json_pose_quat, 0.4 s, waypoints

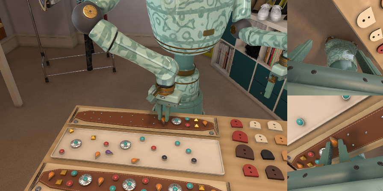R 281 -296 57, 1 0 -100, -79 -61 0, 16. L 408 172 101, 0 0 -100, 0 -100 0, 110. Base. Camera 845 -683 628, -73 39 -57, 48 88 -1
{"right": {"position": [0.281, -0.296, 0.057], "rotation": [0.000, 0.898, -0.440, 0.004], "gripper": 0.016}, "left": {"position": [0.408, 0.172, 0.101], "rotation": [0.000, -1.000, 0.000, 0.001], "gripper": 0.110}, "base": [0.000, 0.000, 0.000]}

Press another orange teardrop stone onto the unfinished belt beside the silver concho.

{"right": {"position": [0.258, -0.273, 0.044], "rotation": [0.001, 0.864, -0.503, 0.001], "gripper": 0.000}}
